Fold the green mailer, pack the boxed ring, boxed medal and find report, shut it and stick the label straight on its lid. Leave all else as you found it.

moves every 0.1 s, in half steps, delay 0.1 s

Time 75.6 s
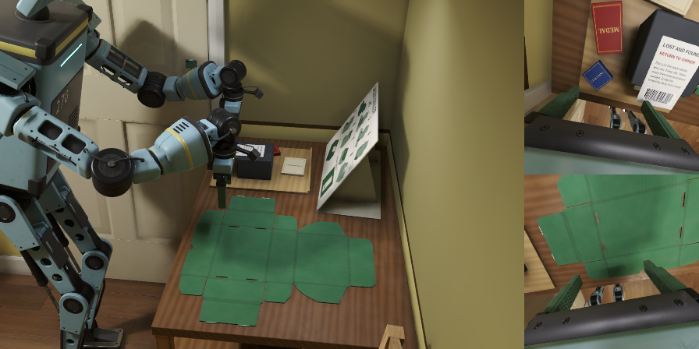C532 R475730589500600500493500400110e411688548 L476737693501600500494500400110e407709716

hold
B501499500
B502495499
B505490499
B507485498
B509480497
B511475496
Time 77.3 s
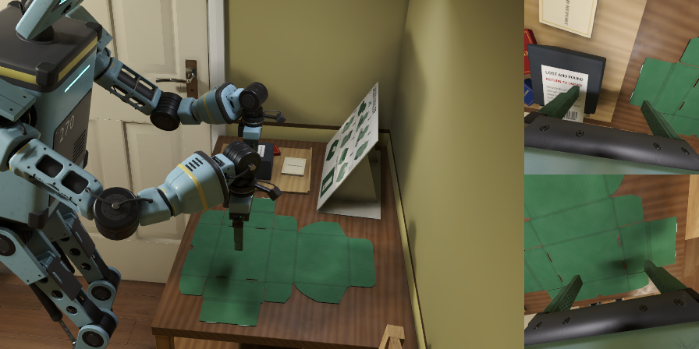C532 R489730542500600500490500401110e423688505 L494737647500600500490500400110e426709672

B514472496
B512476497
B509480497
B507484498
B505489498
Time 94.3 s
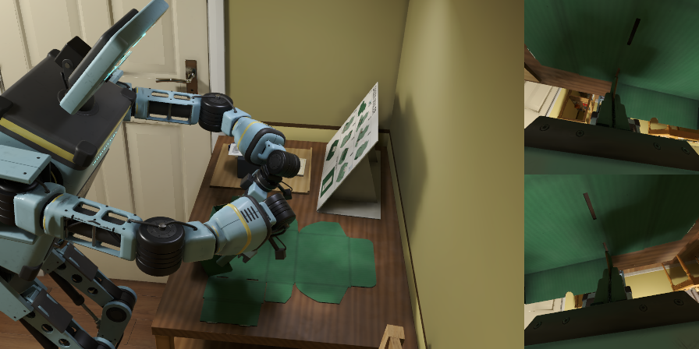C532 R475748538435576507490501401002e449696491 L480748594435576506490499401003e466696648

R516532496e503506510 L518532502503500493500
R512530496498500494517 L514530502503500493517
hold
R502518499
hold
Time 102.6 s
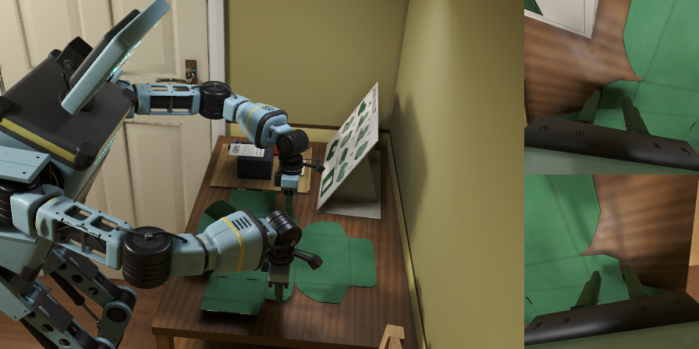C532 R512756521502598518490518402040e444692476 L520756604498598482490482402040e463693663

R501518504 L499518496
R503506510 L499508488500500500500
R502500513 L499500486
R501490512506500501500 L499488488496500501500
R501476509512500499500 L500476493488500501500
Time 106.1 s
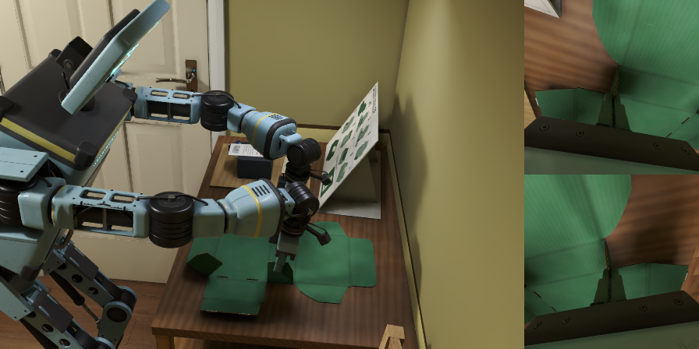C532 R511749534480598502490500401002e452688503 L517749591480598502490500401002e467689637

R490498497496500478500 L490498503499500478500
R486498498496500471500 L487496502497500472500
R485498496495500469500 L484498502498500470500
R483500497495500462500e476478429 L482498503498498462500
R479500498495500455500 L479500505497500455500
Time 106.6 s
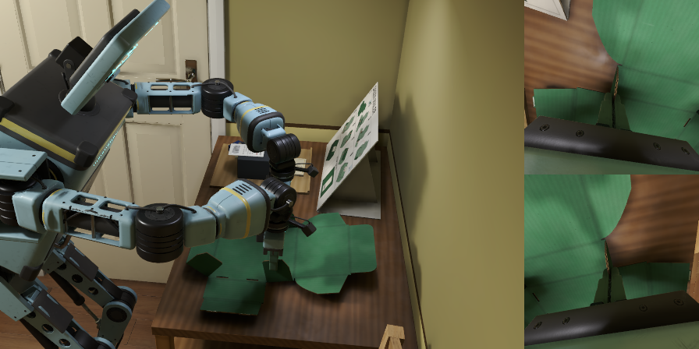C532 R508748535503600500489500401002e449685488 L513748591504600500490500401002e466685651

R476502498494500450500 L476502505497500451500
R474506499493500449500 L476506505495500449500e484490553
R474510499493500449500 L476510505495500449500
R474512499493500453500 L475512506496500454500
R474516499497500472500 L475516503499500474500
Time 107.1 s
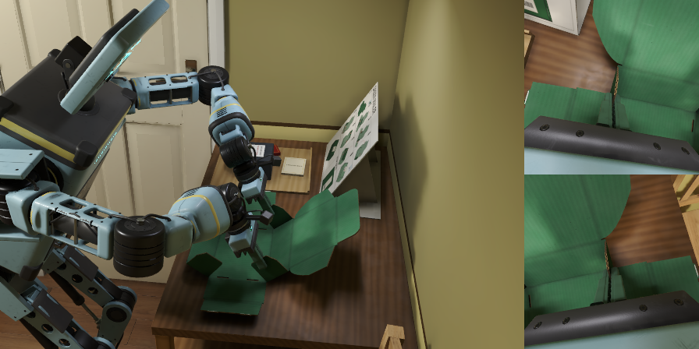C532 R502747535551586495489500401002e442682472 L507747592551586494490499401002e462683667

R476520500498500494500 L478520504501498494500
R476524500 L476524505
R473530500 L474530504
R473536500e501508502 L474536504
R473540500 L474540504
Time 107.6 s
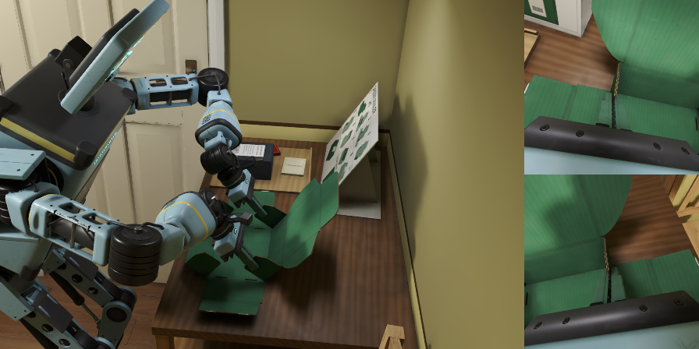C532 R497749536561579494489501401003e440684469 L502748592561579494490500401003e461685670

R477542499 L479542505e500510500
R483542500500500510517 L484542504
R490536497 L491536504
R496530498
hold
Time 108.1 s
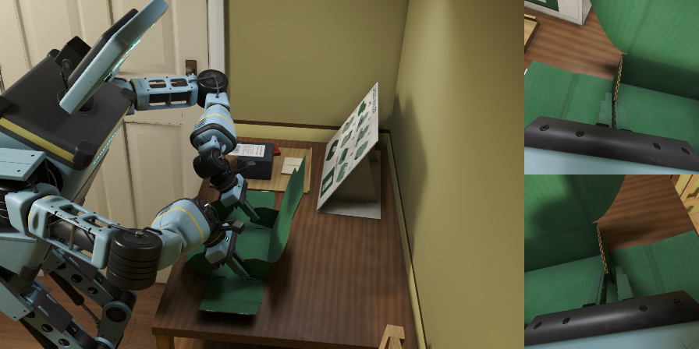C532 R492755536558581494489500401020e440687469 L497752592560580494490500400003e461687670

R498494501500500503503
R477462502
R454428504500498503504e490454483
R448416503494486509500e488438487
R456424500486474518507
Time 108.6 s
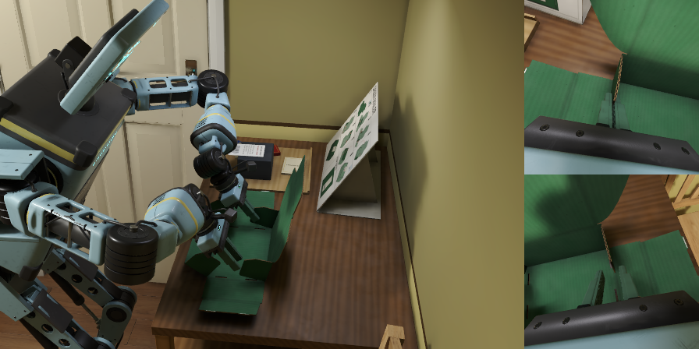C532 R485745536556582495491499400027e439682467 L497752592560580494490500401002e461687670

R470446499480460524500
R484470499478448528511
R490488500481442528500
R490496503484440526513
R488502504488438524500e494488495 Le500508497
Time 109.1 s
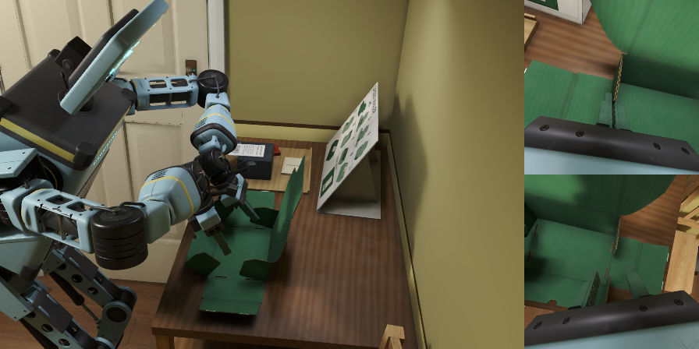C532 R478734537538593500537485408052e435670464 L497752592560580494490500401002e461687670

R488504504490438524513e496492498
R487506502489438525500e504500502
R487508502489438523513e509504509
R488510504489438523500e512504513
R487508502490438524513e514506517
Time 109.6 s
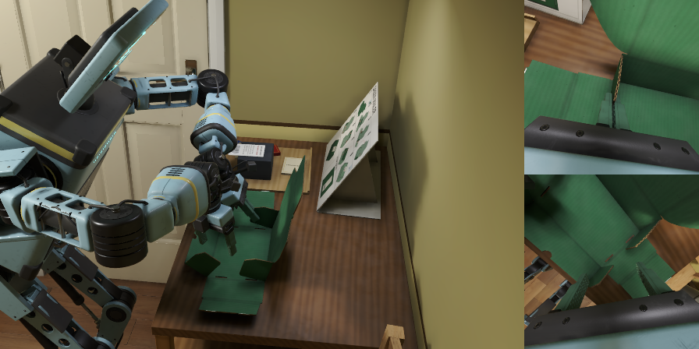C532 R473735537514599506584491446084e435669464 L497752592560580494490500401002e461687670

R487506502490438524500e517502520
R490506500491442521500
R494504499493464515500
hold
R503502500500498500500
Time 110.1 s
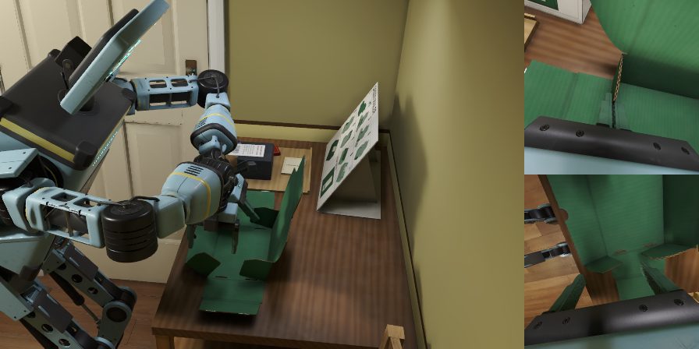C532 R470736538495600501599505489097e439670469 L497752592560580494490500401002e461687670

hold
R504506499
R509522499 L504524502501500509500
R515536497
R516534496
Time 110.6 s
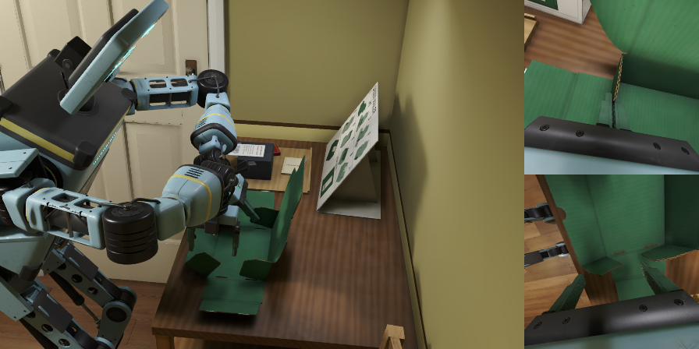C532 R471739537495600501599505490097e439672470 L497752592559580494490500401002e461687670

R518524497 L504524502500500510500
R526510499
R538506498499500498500
R546508496499500496500 L504524502
R546510496500500493500
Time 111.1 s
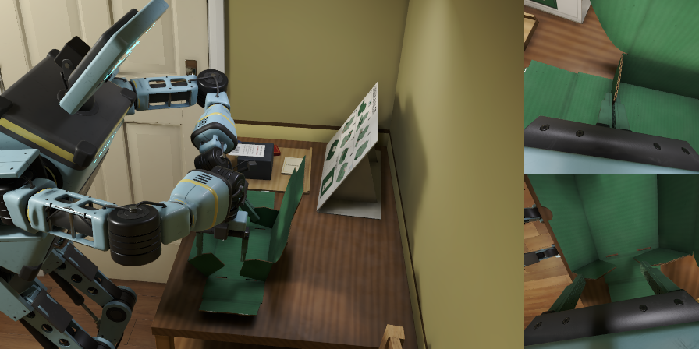C532 R477741537494600501599506490098e441674472 L497752592559581494490500401002e461687670

R546512496497500490500e505496511
R546514496499502488500
R533518501500502493497
R516520506 L504524502503500508518
R507518507
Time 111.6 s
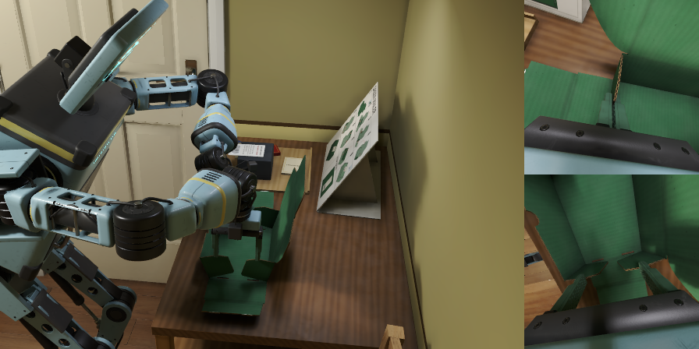C532 R486741537499600500599501490093e442674475 L498752592558581494490500401002e461687670

R507518503499500498500 L504524502
hold
L494492499
L474460501
L457426509499500506492e492454523
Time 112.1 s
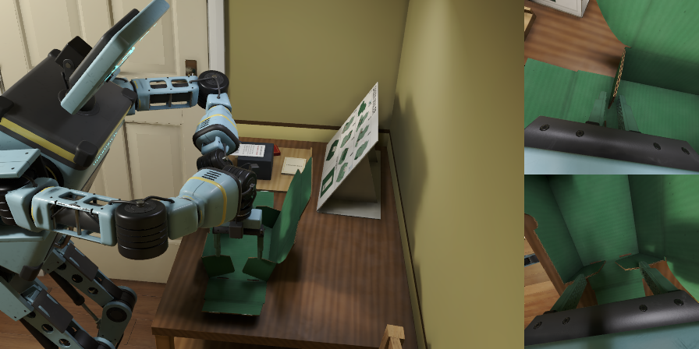C532 R487741538502600500599498490094e443674475 L497753593556583495490500401020e461688669

L467418533501498519500
L489428560503498535496
L506458584502500540500
L517492599499502540500
L521516605495502538500e453508568
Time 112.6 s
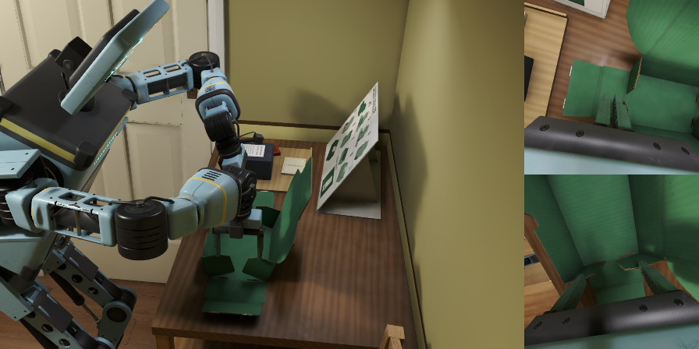C532 R487741538502600500599498490094e443674475 L492737608534594496490499401006e455677682

L522528602496502535494e460510554
L518540598497502534500e471516535
L515556586499500533500
L510582555502500523500
L505594524501500512500
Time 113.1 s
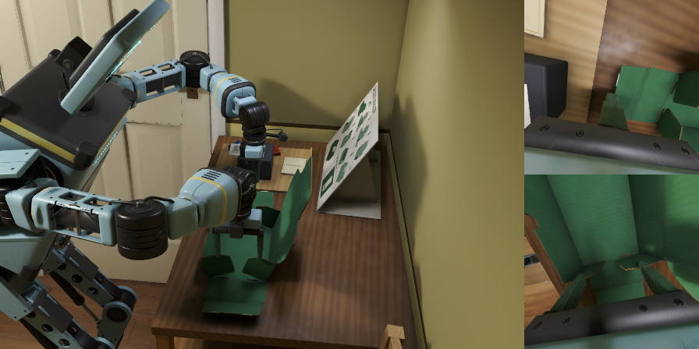C532 R487741538502600500599498490094e443674475 L496748633502600492490493401000e446681695

L502564506501500504500
L501522502
hold
L502502499
hold
L497504490500498500500
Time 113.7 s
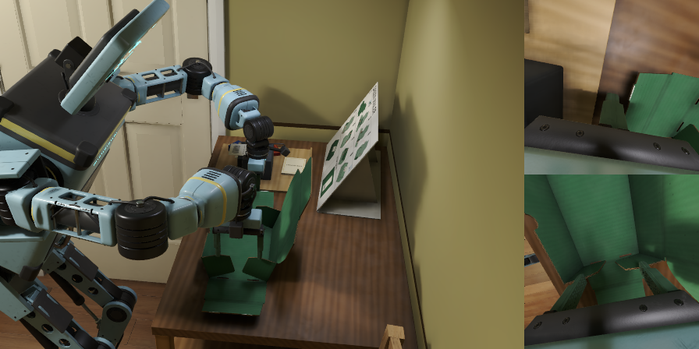C532 R487741538502600500599498490094e443674475 L496759635499600493490493401000e446687694

L495502479497496500500
L497486472486498501500
L499468468470500502500e486496515
L499464464456500504500e478502524
L498468457449500505500e474512526
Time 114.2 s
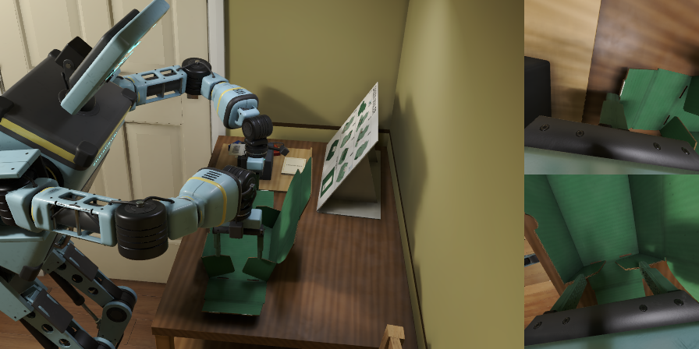C532 R487741538502600500599498490094e443674475 L495755630499598481492481402000e445687695

L497476455454498504500
L499476454460498502512
L500468456474500501500
R498518497501500504482 L500460458491500501526
R498522497501498504500 L499460454500500500500
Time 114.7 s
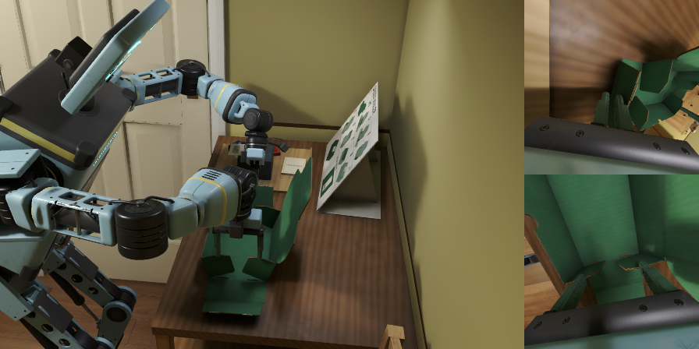C532 R487741538502600500599498490094e443674475 L494747618496584446493446416012e441690699

R498526497500496503471 L499468451504500499522
R499524498500496503500 L500476448508500497500
R500524500500498503487 L499484444509500491522e528480470
R499526498 L500496441509500489500e528482467
R499524498 L499504444508500487500e525488470
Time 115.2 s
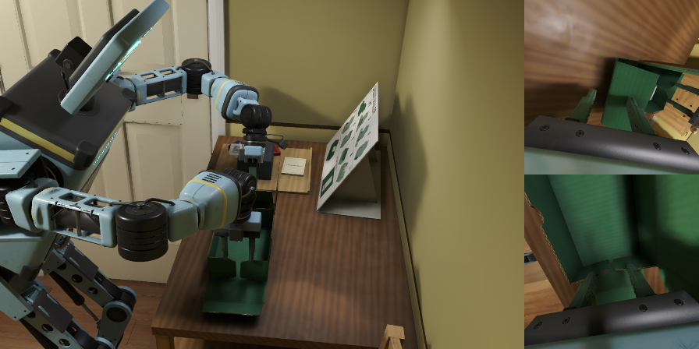C532 R486744538501600499600499492049e443675476 L494738605499586449492450414062e447686693

L500508466
hold
hold
hold
hold
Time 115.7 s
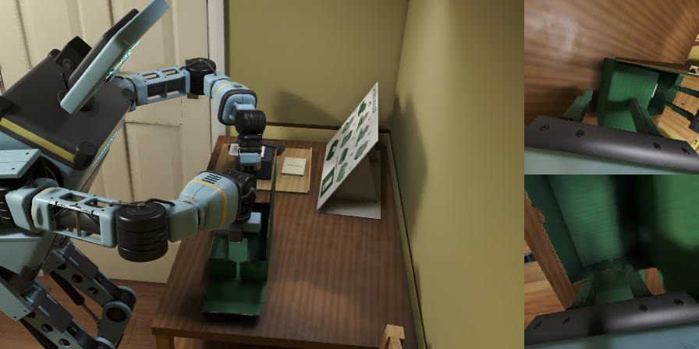C532 R486744538501600500600499492048e443675476 L493738597504588452489453413067e451684689

L502504482504500495500
L500506463507500490500
L500510456509498486500
L499516461513498483500
L495522466523496481500
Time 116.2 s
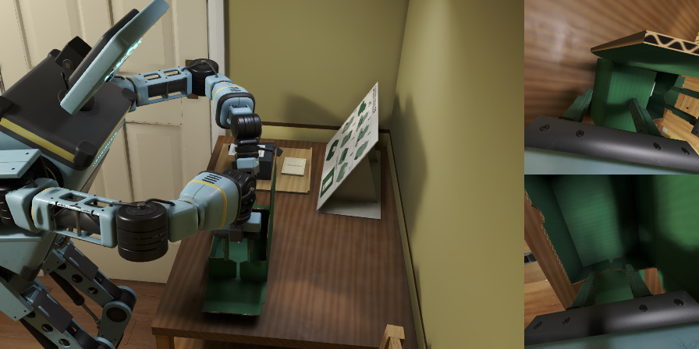C532 R486744538501600500600499492048e443675476 L493739591510589456487457411066e454683684

L497526475534492478495
L502528486536490479500e531472436
L508530497535490480493
L511534502532490482500
L514536499526490481491
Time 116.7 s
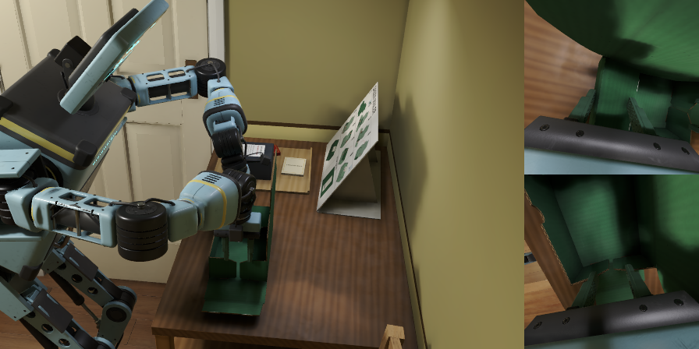C532 R486744538501600499600499492048e443675476 L492745587531594484488487402055e461678669

L517534503514494482500
R500524497 L511534502503498483497
L511542505498500484500
L510548503498500487496
L508546504e501522502
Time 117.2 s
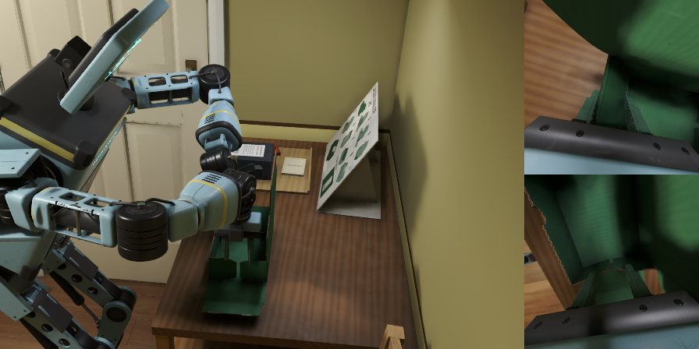C532 R486744538501600500600499492048e443675476 L495753588547588497492501400044e464681662

L503538505499500498493
L504538509
L503534508500500500490
L505520511
L505504511499502496490
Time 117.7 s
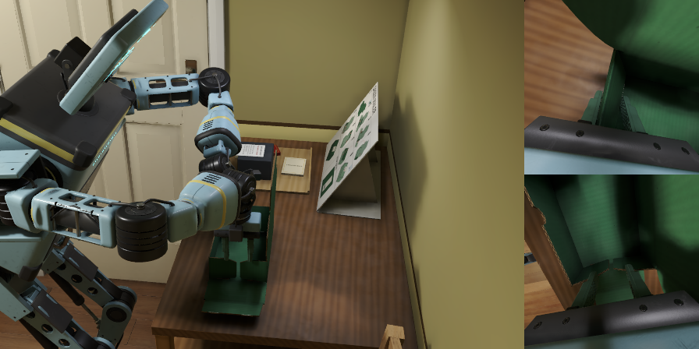C532 R486744538501600500600498492048e443676476 L496757589549587498493501400031e464683662

L507500520508502494500
L509498526517502493492
L508498529517500493500
R499524496500500503500 L508502524513500493500
L507506520
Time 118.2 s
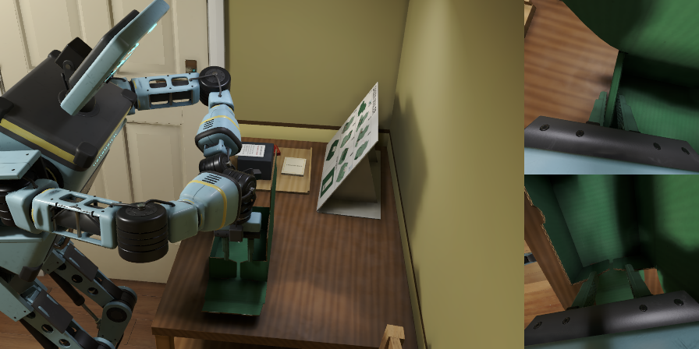C532 R486744538502600500600498492048e443676476 L496757592549587503492508401019e464681662

L508510514
L507520513e501504494
L507532513
L507538513504500499500
L507538513
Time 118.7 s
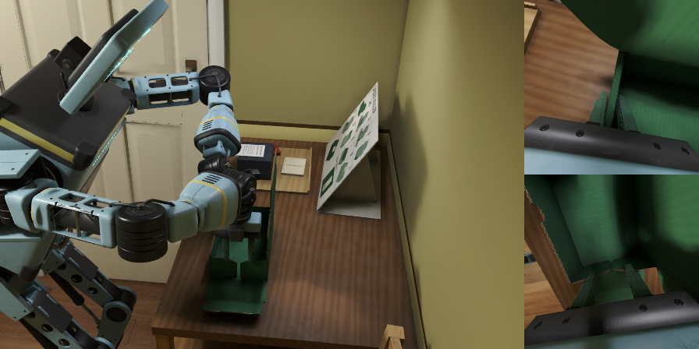C532 R487744538502600500600498492049e443676476 L496757593551586505492511401019e464681661

hold
hold
L507534510
hold
L507530510
L507514510
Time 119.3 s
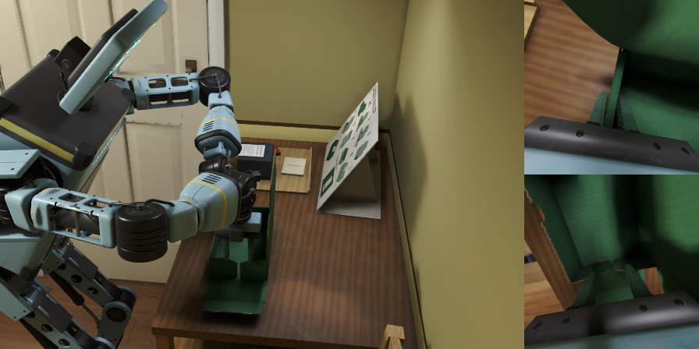C532 R486744538501600500600499492048e443676476 L496758594549587506492512401019e464681661

L509500509
L509494509
L507494507
hold
hold
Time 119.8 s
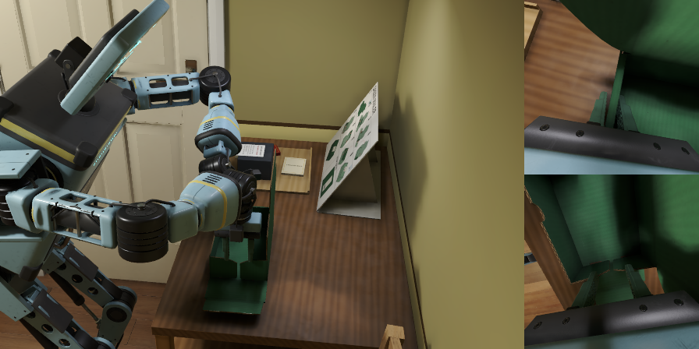C532 R486744538501600500600499492048e443676476 L496757594550587506492512401018e464681662

hold
R503502500500500500500 L503502500500500500500
hold
hold
hold
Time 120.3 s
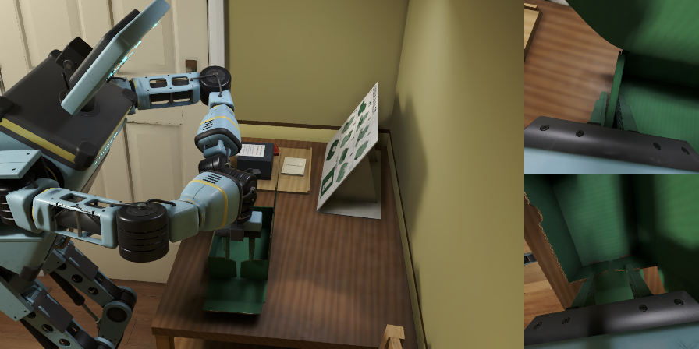C532 R487743538501600500600499492049e443675476 L496757594550586506492512401018e464681662

hold
R497512500 L502502506
R496520498500500503500 L503502508502500499500
R493526497
R492530496 L503504505
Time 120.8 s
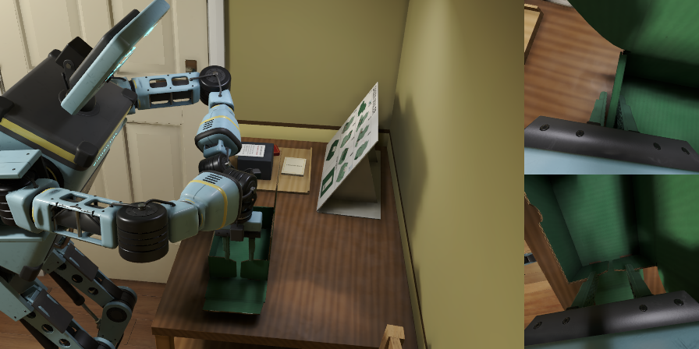C532 R487743538501600501600499492049e443676476 L496757594550586506492512401018e464681662

R492532496498500504500 L503508505
L503512505
L503522505
L502532506
L503536508
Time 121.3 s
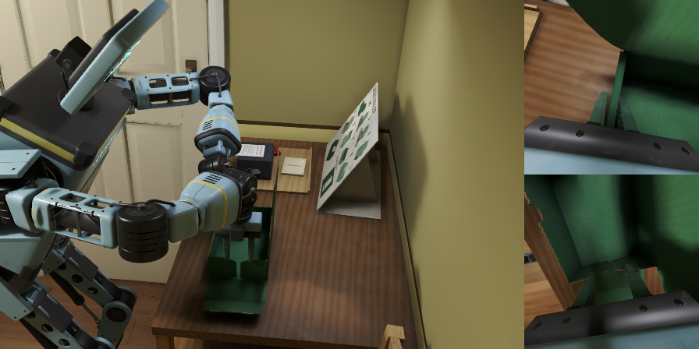C532 R487744538501600500600499492048e443676476 L496757594551586506491511401018e464682662

L503534508
hold
hold
R493496480500516503493 L506520498488498497500
R493464463500534503482 L506512491478498496494
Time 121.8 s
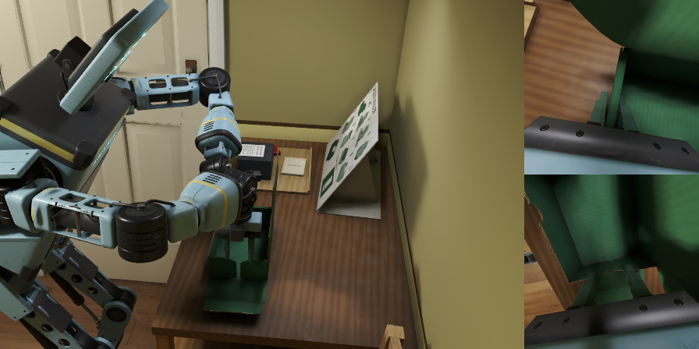C532 R487744538501600500600499492047e443676476 L496758594549587506491511401018e464682662

R500456448500556500500e476472463 L505510494484498494500
R501472440500572500487e474476460 L506512498494500495490e498506504
R501490433501578502500e470488458 Le500498497
R503496432501578502493e469492456 L506514501
R500510428502580503500
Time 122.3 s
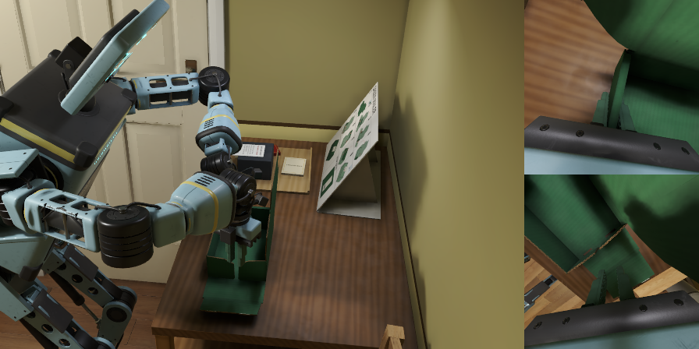C532 R486736524500600501581500442019e436671466 L496758592548588496492500400010e463683666

R501516426504580502495
R501526423504580502500 L504516502500498497497
R501530426505578504495e460510458
R500542428506568501500
R501556436504556502500
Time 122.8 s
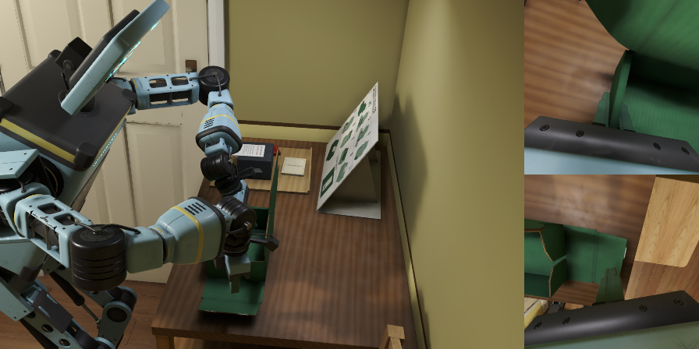C532 R485741503499600505519505402000e426674453 L496758592548588496491500400010e463683666

R500580458501532502500
R501590484500510500500
R500564497
hold
hold
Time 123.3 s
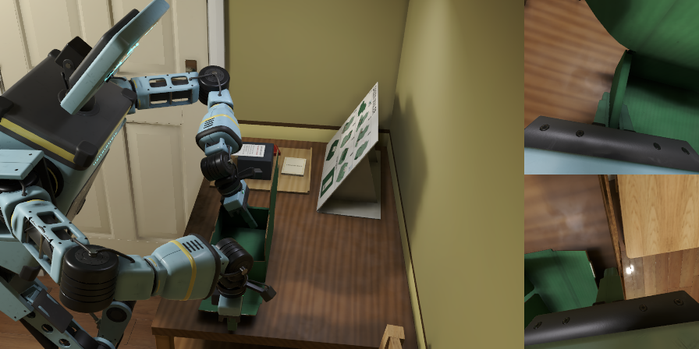C532 R485760494500600507492507401000e423683450 L496758592548588496491500400010e463683666

hold
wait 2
R503502500
R504502499
hold
R503502500
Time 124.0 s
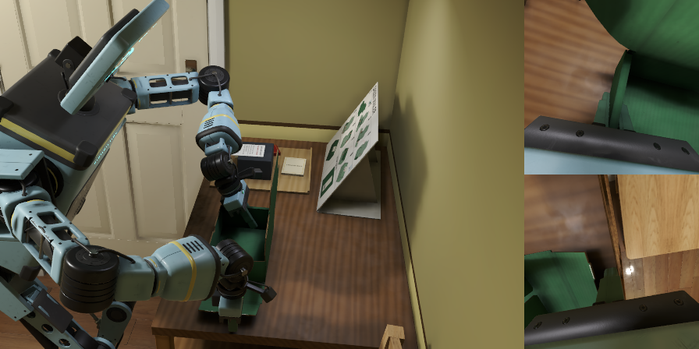C532 R485760494501600507492507401000e423683450 L496758592548588496491500400010e463683666

hold
hold
R494502512500504500500
R488498524503506500500e500490500
R493482527516504498500
R501466532530502498500
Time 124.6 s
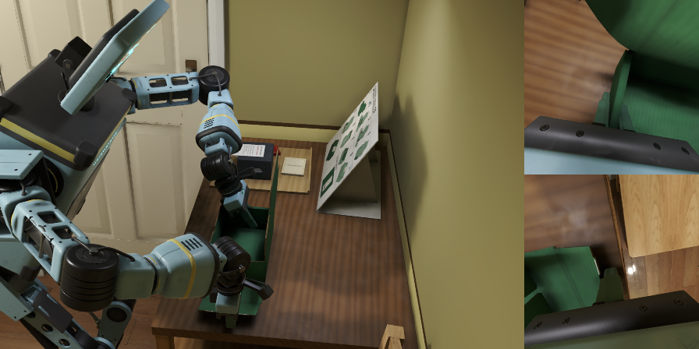C532 R483759497501600510490510401000e423682450 L496758592548588496491500400010e463683666

R504466536542500497500
R504470544551500495500
R505476545551500495500
R507476544541500495512
R506468543523500498500
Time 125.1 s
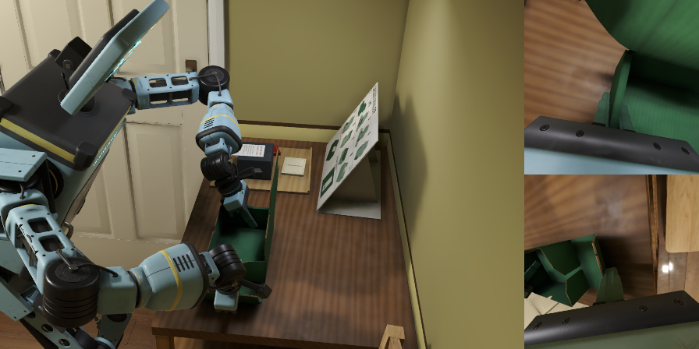C532 R484750508505587548490549413000e416686445 L496758592548588496491500400010e463683666

R506460543509500499523e513484508
R507462544500500500500
R507468547496500501522
R507476551493500497500
R508486556491500494522
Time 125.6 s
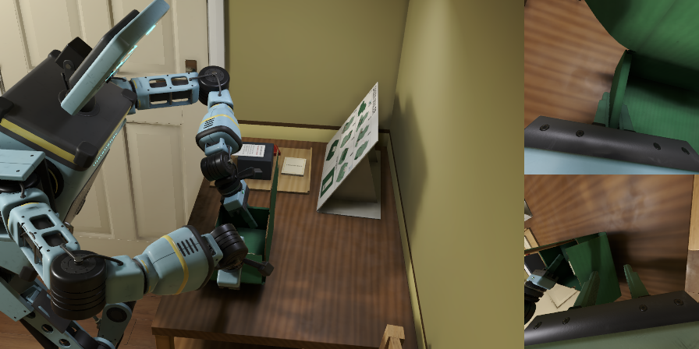C532 R486740520507585552491553416048e419684447 L496758592548588496491500400010e463683666

R509498557490500490500
R511504556489500488500
R509506550490500490500e531486529
R508506546490500490500e528484529
R508510541489500488500e524482527
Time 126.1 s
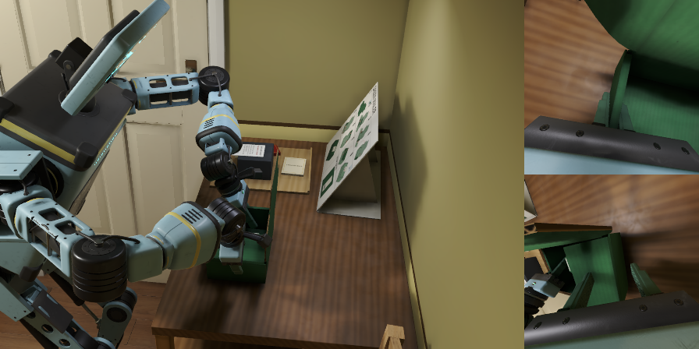C532 R488739534515588544495545411066e427680454 L496758592548587496491500400009e463683666

R505516538485500486500
R502524533474504484500
R500526524464508484495
R504528512462510485500
R507530500462512488493
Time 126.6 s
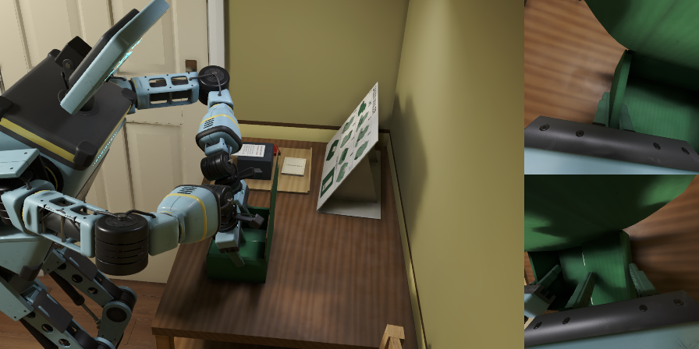C532 R488744543529593522496524403061e436674464 L496758592548587496491500400009e463683666

R511534495465512488500
R515536497471510487491
R514532492484506484500e515506528
R511532495494500482497e506512508
R510540493498500484500e504520502
